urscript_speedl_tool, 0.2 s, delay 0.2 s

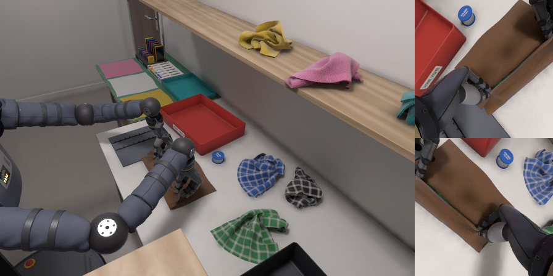R -93 757 648, -43 87 -25, 65 49 58, 0, tips 14 41 125, 22 50 126, 2 51 125, -12 46 122, -27 49 109. L -198 757 830, -44 87 -25, -83 -49 -27, 0, tips 15 -40 125, 25 -49 125, 6 -51 126, -10 -43 56, -22 -42 51. Base. Camera 1588, 1 62 78, 100 -1 0

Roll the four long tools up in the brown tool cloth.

speedl(in_tool([-0.010, 0.045, 0.001, 0.00, 0.00, 0.00]), a=5) # right
rq_move(255) # right
set_thumb([0.000, 0.000, 0.000]) # right
set_index([0.000, 0.000, 0.000]) # right
set_middle([0.000, 0.000, 0.000]) # right
set_ring([0.000, 0.000, 0.000]) # right
set_little([0.000, 0.000, 0.000]) # right
speedl(in_tool([-0.008, -0.045, 0.000, 0.00, 0.00, 0.00]), a=5) # left
rq_move(255) # left
set_thumb([0.000, 0.000, 0.000]) # left
set_index([0.000, 0.000, 0.000]) # left
set_middle([0.000, 0.000, 0.000]) # left
set_ring([0.000, 0.000, 0.000]) # left
set_little([0.000, 0.000, 0.000]) # left
set_base([0.000, 0.000, 0.00])
